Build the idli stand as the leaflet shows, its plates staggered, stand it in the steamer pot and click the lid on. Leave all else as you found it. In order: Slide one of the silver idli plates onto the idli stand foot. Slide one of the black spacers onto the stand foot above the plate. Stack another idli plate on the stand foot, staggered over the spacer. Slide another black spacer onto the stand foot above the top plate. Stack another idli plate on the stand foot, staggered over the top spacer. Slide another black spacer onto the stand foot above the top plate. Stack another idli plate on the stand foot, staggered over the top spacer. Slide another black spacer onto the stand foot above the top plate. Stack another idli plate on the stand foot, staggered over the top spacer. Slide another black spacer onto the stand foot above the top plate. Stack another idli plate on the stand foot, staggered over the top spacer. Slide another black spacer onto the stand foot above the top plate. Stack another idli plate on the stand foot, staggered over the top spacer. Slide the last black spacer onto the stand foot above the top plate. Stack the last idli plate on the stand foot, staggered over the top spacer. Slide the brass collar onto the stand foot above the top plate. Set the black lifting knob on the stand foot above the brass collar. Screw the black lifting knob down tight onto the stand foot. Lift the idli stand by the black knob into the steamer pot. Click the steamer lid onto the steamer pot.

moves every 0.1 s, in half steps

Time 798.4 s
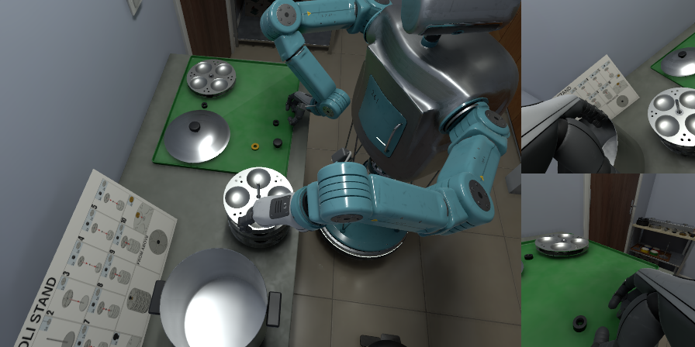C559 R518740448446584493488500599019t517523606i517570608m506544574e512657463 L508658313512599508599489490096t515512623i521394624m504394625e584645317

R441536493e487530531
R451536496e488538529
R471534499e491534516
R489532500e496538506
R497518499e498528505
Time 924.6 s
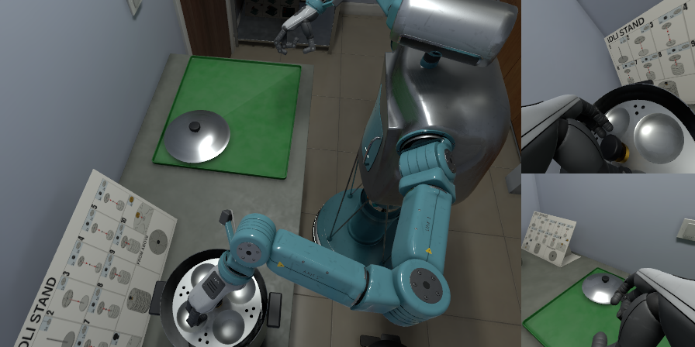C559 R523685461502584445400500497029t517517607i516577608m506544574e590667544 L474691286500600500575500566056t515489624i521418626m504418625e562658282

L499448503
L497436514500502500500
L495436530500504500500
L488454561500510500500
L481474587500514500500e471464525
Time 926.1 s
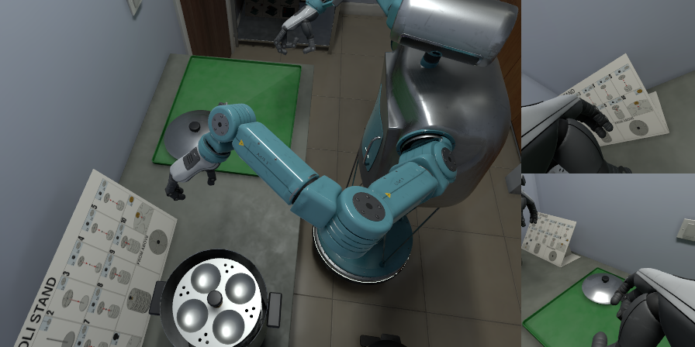C559 R523685461502584446400500497029t517517607i516577608m506544574e590667544 L460680349500600499593500536056t515489624i521418626m504418625e537639307

L478536601502518499500
L478538601502518499500
L480538601501518502500
L479538599501516502500e464508566
L477538600500516500500e465510574
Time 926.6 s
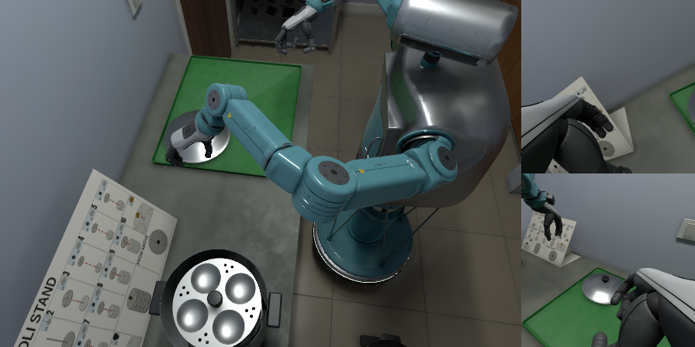C559 R523685461502584446400500497029t517517607i516577608m506544574e590667544 L454690376500600500598500521056t515489624i521418626m504418625e526640324

L478540601500516500500e468518575
L478540601501518502500e469526577
L479538599501518502500e474526580
L479538599501518502500e480526584
L480538601500516500500
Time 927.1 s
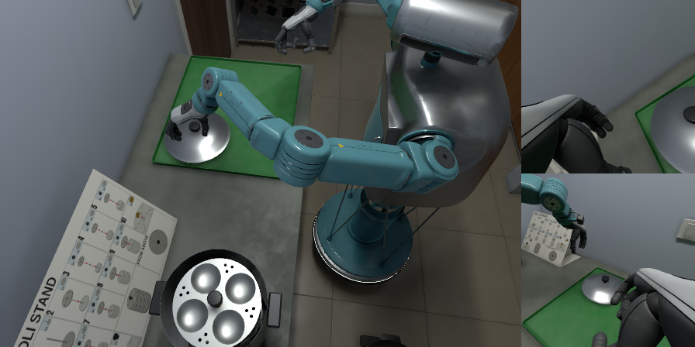C559 R523685461502584446400500497029t517517607i516577608m506544574e590667544 L448701402500600499600500505056t515489624i521418626m504418625e518646346

L477540600500516500500
L477540600503518501500
L480548594503518501500
L482554585501516502500
L485554569499514503500
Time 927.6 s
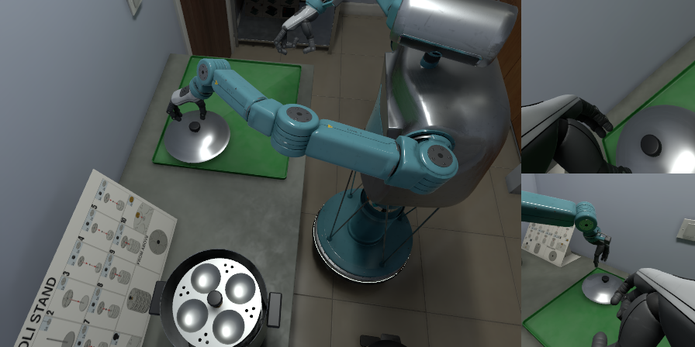C559 R523685461502584446400500497029t517517607i516577608m506544574e590667544 L443713428501600500599499490056t515489624i521418626m504418625e517660372

L488546550501510502500
L493528525501506502500
L497510508
hold
hold
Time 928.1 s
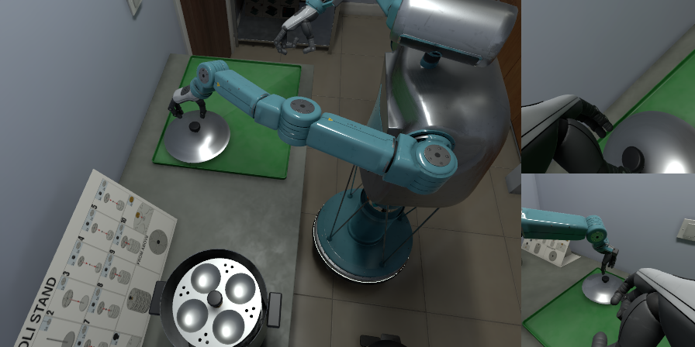C559 R523685461502584446400500497029t517517607i516577608m506544574e590667544 L441719435500600500599500484056t515489624i521418626m504418625e521668383

hold
hold
L499500498
L499500498
L499500498
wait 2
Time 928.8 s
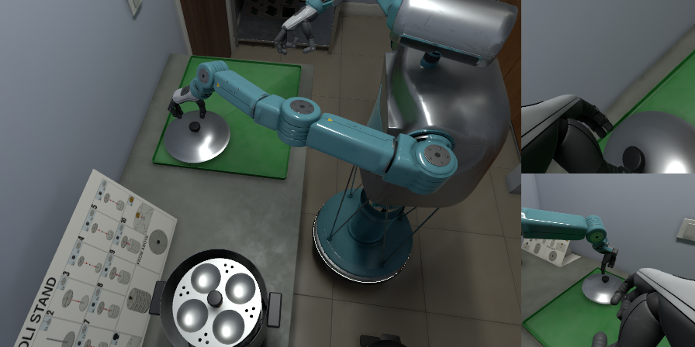C559 R523685461502584445400500497029t517517607i516577608m506544574e590667544 L441719434500600500599500484056t515489624i521418626m504418625e521668383

hold
L500522500e500522500
L500542500e501536502
L500550500
L501544502
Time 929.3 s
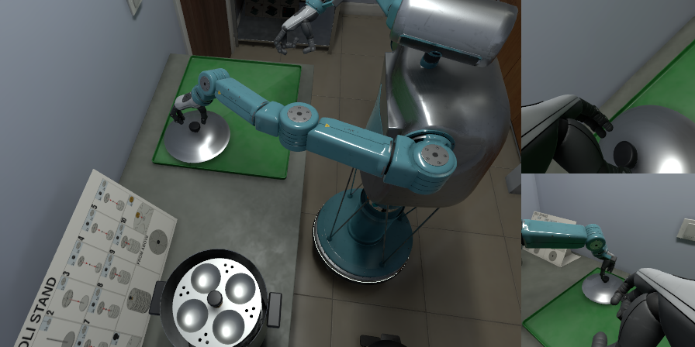C559 R523685461502584446400500497029t517517607i516577608m506544574e590667544 L441727434500600500599500484056t515489624i521418626m504418625e521673383

L501538502
L499532498
L500518500
L500508500
hold
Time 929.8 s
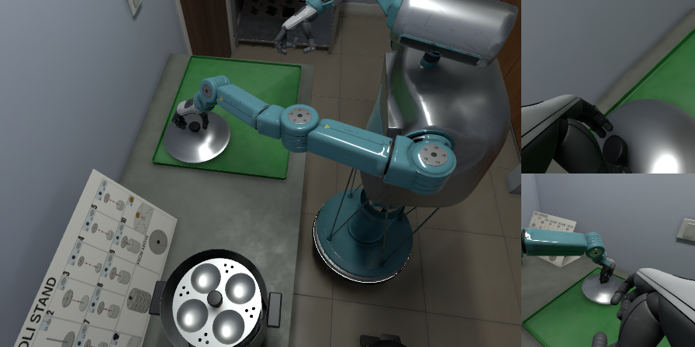C559 R523685461502584445400500497029t517517607i516577608m506544574e590667544 L441733434500600500599500485056t515489624i521418626m504418625e522677385

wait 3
Lt500495500i500505500m500505500
hold
Lt500495500i500505500m500505500
Lt500496500i500505500m500505500
Lt500496500i500505500m500505500
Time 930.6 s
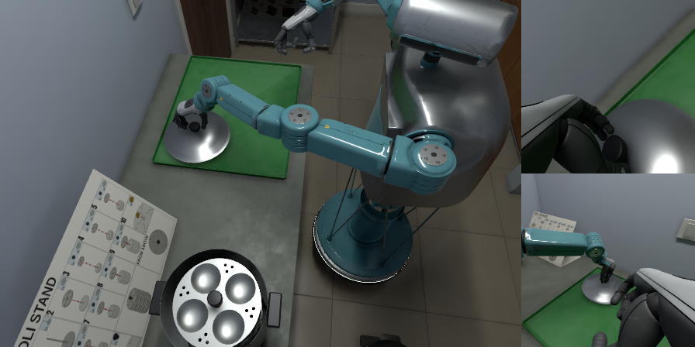C559 R523685461502584445400500497029t517517607i516577608m506544574e590667544 L441733434500600500599500484044t515483624i521424626m504424625e522677385

Lt500496500i500506500m500505500
Lt500496500i500506500m500505500
Lt500496500i500506500m500505500
Lt500496500i500506500m500505500
Lt500501500i500501500m500505500
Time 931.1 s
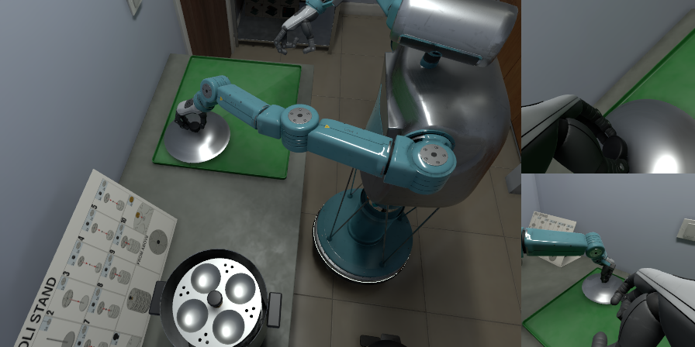C559 R523685461502584445400500497029t517517607i516577608m506544574e590667544 L441733434500600500599500484032t515479625i521432626m504431626e522677385

Lt500499500i500502500m500501500
Lt500489498i500508498m500503499
Lt501478495i500513496m500505498
hold
Lt502479495i499513496m500507497
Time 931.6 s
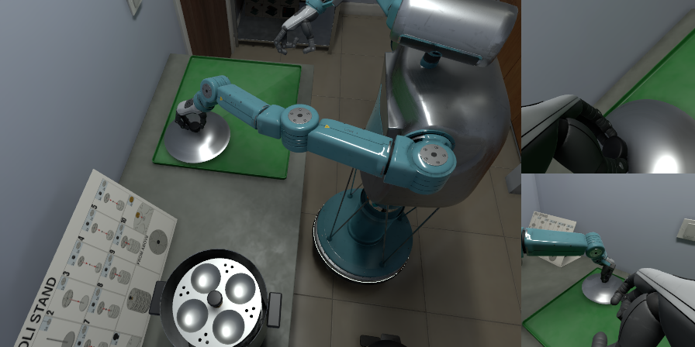C559 R523685461502584445400500497029t517517607i516577608m506544574e590667544 L441733434500600500599500485029t515477624i522434625m504433626e522677385

Li499514496
hold
Lt502478494
Li499514496
Lt502477494i499515496m501507498
Li499515495
Lt502477493i499516495m500508497
L500486500t502476493
L500462500
L502440488t503474492i499517494m501509497
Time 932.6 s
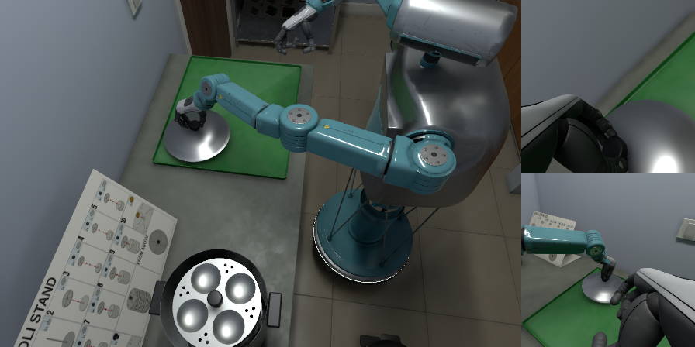C559 R523685461502584445400500497029t517517607i516577608m506544574e590667544 L441730435500600500599500484028t515477624i521434626m504433625e521675384

L506432467500504500500t503473492i499518494
L511432442502506499500
L515436420502508499500e472450376
L520438410500510500500e483452377
L521438407499510498500e496460387
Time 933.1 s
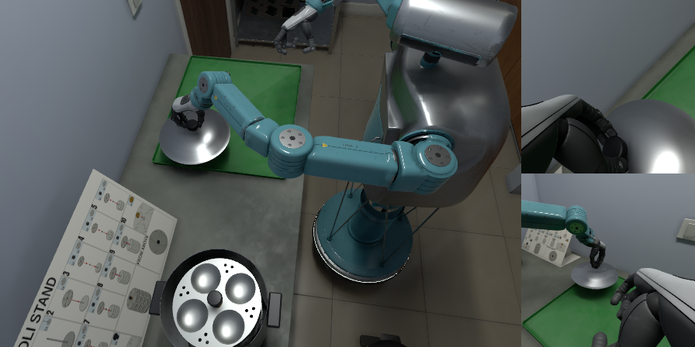C559 R523685461502584445400500497029t517517607i516577608m506544574e590667544 L445713419499600500598501479028t515477624i522434626m504433625e514663356

L520438406499510498500e508464391
L520438406499510498500
L520440406499510498500
L519438408499510498500
L518438406500510500500
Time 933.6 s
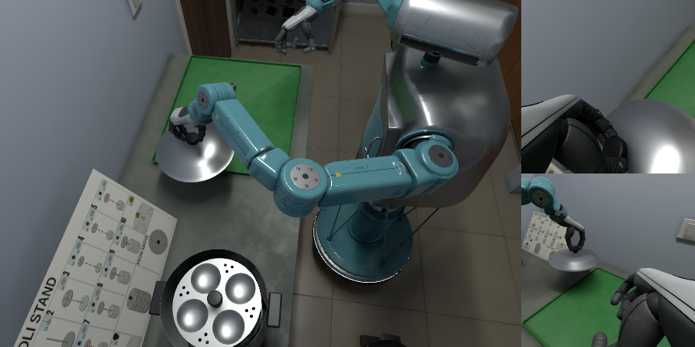C559 R523685461502584445400500497029t517517607i516577608m506544574e590667544 L450697394500600500595500470028t515477624i522434626m504433625e518656330

L518440406500510500500
L518438406499510498500e536482429
L520438410501510497500e536484438
L520440410499510498500e538486444
L521440407500510500500e536488449
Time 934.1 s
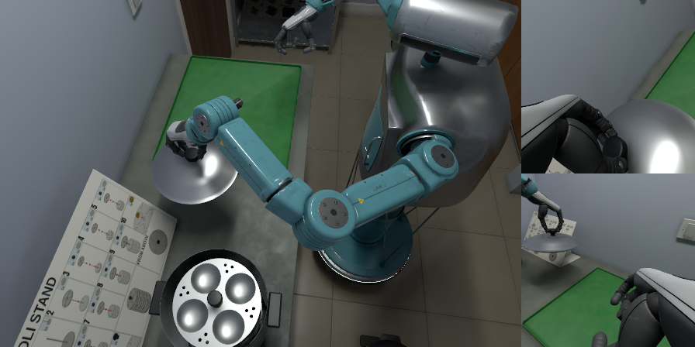C559 R523685461502584445400500497029t517517607i516577608m506544574e590667544 L455681370500600500592500461028t515477624i522434626m504433625e528652311

L520444406500510500500e535490454
L520448404500510500500e538496455
L521454401500510500500e534496461
L522462399499510498500
L523472396499510498500
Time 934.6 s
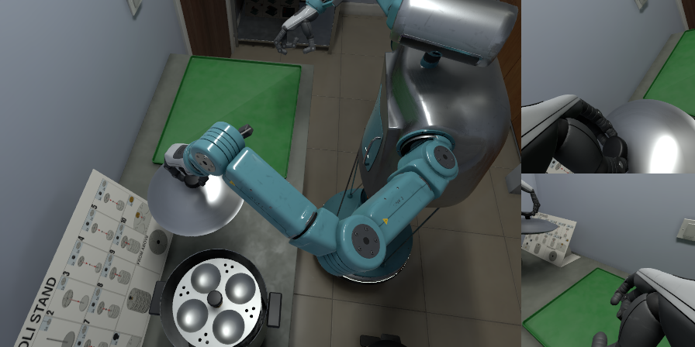C559 R523685461502584445400500497029t517517607i516577608m506544574e590667544 L461668344500600501588500453028t515477624i522434626m504433625e538651299

L522484394500510500500
L523492392500510500500
L523500392497510499500
L521504392497510499500
L522504394500510500500
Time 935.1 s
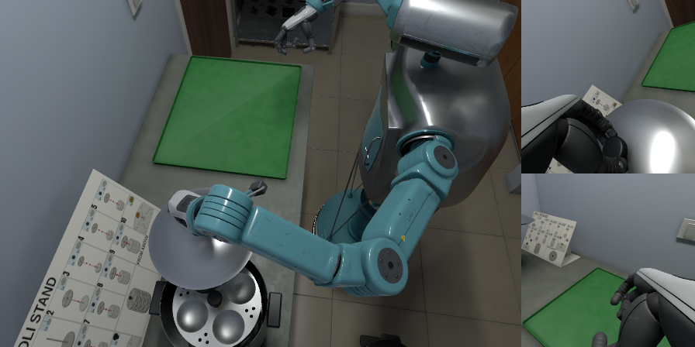C559 R523685461502584445400500497029t517517607i516577608m506544574e590667544 L468667315500600500583500445028t515477624i522434626m504433625e546655291

L524504393500510500500e520498485
L524506393500510500500
L521504403498508501500
L516504422498508501500
L510502449
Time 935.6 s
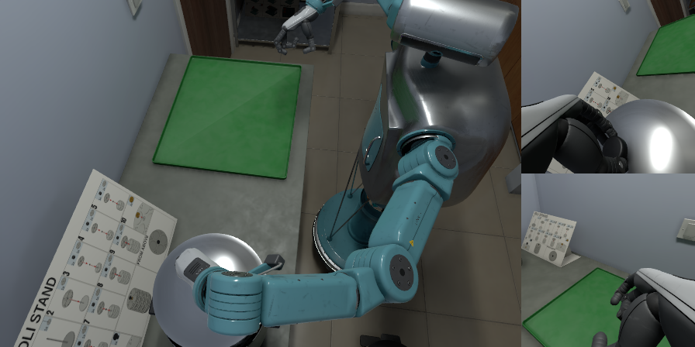C559 R523685461502584445400500497029t517517607i516577608m506544574e590667544 L473668289500600501578501438028t515477624i522434626m504433625e549654289

L504500479
hold
hold
L500498500499500498500
hold
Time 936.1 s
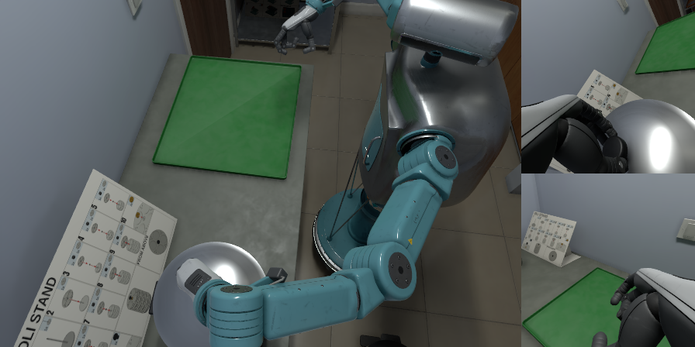C559 R523685461502584445400500497029t517517607i516577608m506544574e590667544 L474669286500600500578500437028t515477624i522434626m504433625e549654290

hold
Lt504473492
L501506502t504472491
L499520503
L501528502
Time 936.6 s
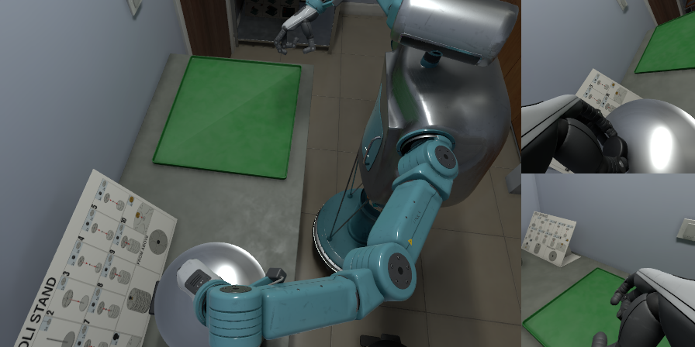C559 R523685461502584445400500497029t517517607i516577608m506544574e590667544 L474671286501600500578499437028t516477624i522434626m504434625e549655289

L501524502
L501518502
L500514500
L500512500
L500510500
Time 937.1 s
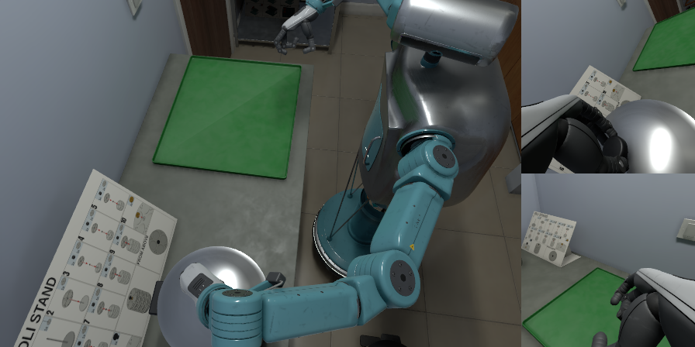C559 R523685461502584445400500497029t517517607i516577608m506544574e590667544 L474676286500600500578500437028t516477624i522434626m504434625e551658287

L500508500
hold
L498508501
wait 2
L496504501
L494500500
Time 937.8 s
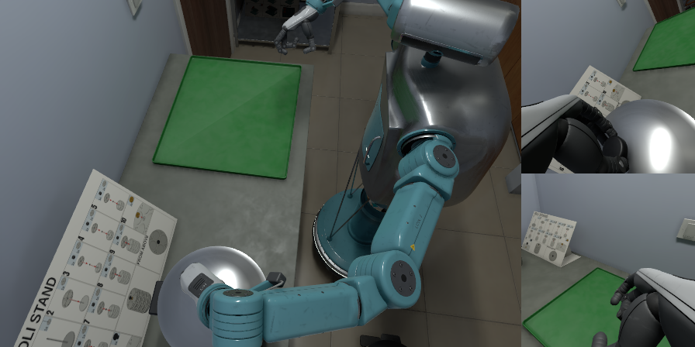C559 R524685461502584445400500497029t517517607i516577608m506544574e590667544 L474676286500600500578500437028t517477624i522434626m504434625e551658287

L497500497
L500500496
L504500499
L507500501
L504500505
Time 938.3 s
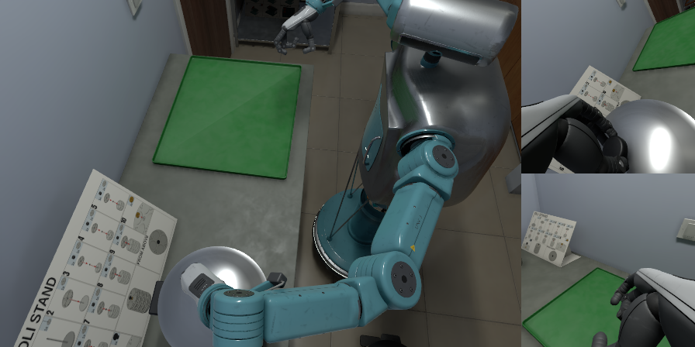C559 R523685461502584445400500497029t517517607i516577608m506544574e590667544 L474676286500600500578500437028t516477624i522434626m504434625e552658287

L499502507
L498504505
L498506501
L497512499
L497520499
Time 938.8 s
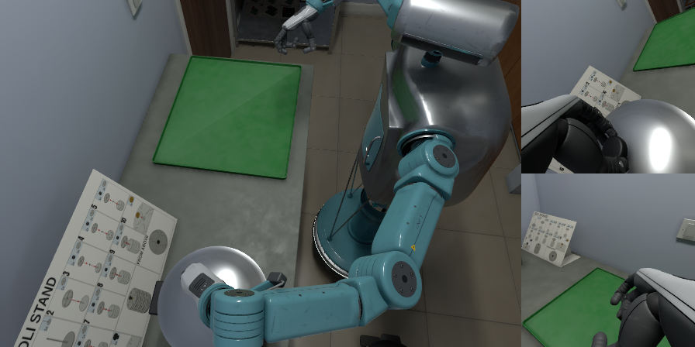C559 R524685461502584445400500497029t517517607i516577608m506544574e590667544 L474676286500600500578500437028t516477624i522434626m504434625e552658287

L499528498
L499532498
L498532501t502472491i499518494m500509497
hold
hold
hold
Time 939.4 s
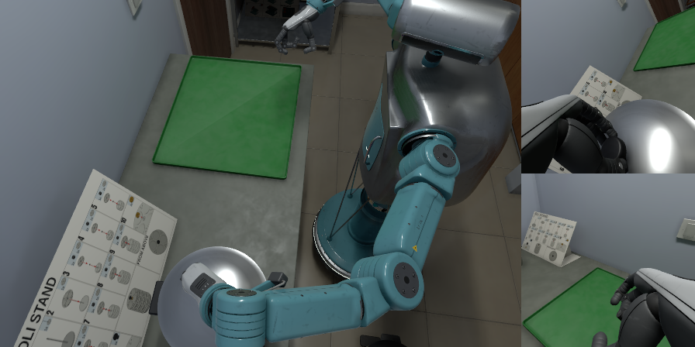C559 R524685461502584445400500497029t517517607i516577608m506544574e590667544 L474677287499600500578501438028t515478624i522435625m503434625e552659286

L499520498
L499510498
L500502500
L500498500
L500496500
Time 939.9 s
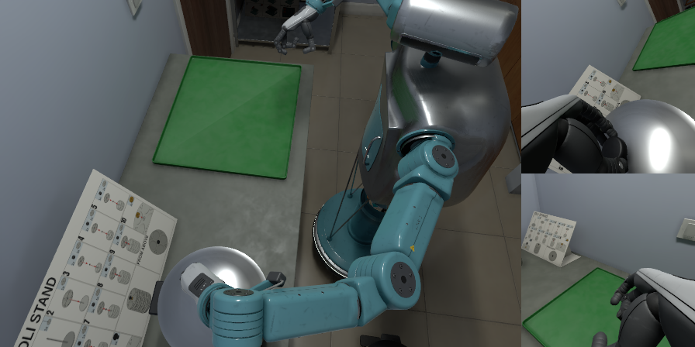C559 R523685461502584445400500497029t517517607i516577608m506544574e590667544 L474676286501600500578499437028t515477624i522435625m503434625e551659287

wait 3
L501496502
hold
hold
L501498502t501486497i499509497m501505498
Lt500501500i500501500m500501500
Li500499500m500499500
Lt500501500i500498500m500498500
Lt500501500i500498500m500498500
